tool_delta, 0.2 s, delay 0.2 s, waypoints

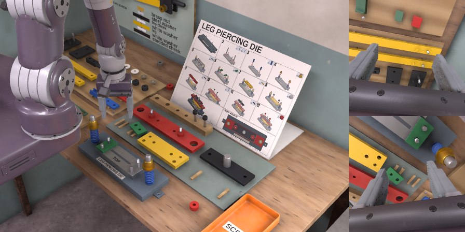R -171 810 1068, 0 100 -1, -100 0 -1, 67. L -519 771 1508, 0 100 0, -71 0 71, 94. Base. Camera 934, 0 61 79, 100 0 0

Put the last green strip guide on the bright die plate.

R470476504501499535500 L500500500500500500500 B500500500
